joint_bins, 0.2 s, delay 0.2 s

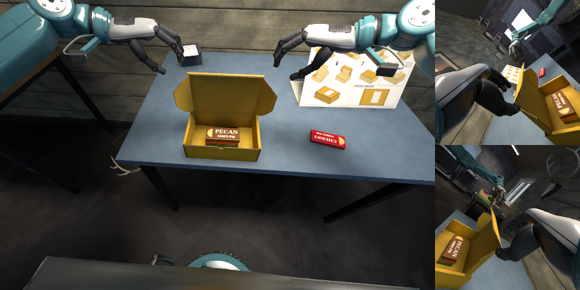R joints 83 48 -61 85 123 -54 -49, 576 -141 1086, 17 47 -86, 25 83 50, 41, tips 15 19 124, 21 74 125, 4 76 125. L joints 85 49 -63 83 127 -56 -54, 578 159 1087, 17 -47 -86, -24 83 -50, 43, tips 15 -18 125, 21 -76 125, 4 -76 125. Torso joints 278. Base. Head 4 54. Camera 152 5 1324, 59 4 -81, 7 -100 0

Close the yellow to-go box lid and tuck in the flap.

133 102 132 81 136 91 93 120 128 128 128 128 128 128 128 128 128 134 101 131 78 134 88 95 119 128 128 128 128 128 128 128 128 128 128 128 128 128 128 128
